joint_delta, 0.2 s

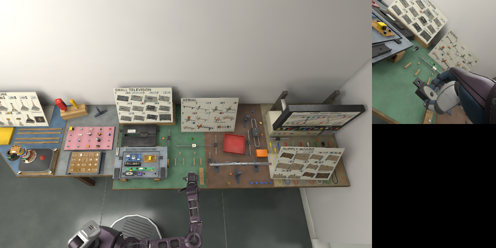R joints 65 70 -78 93 71 -37 15, 547 -330 905, 10 3 -99, 97 24 10, 21, tips 13 20 104, 20 54 105, 6 54 105, -8 36 47, -18 35 43. Torso joints 664. Base. Camera 199 -390 2472, 42 12 -90, 30 -95 1

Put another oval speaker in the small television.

R500499500507491497511486t502516496i498494498m499493498r500499500l500500500 B500500500
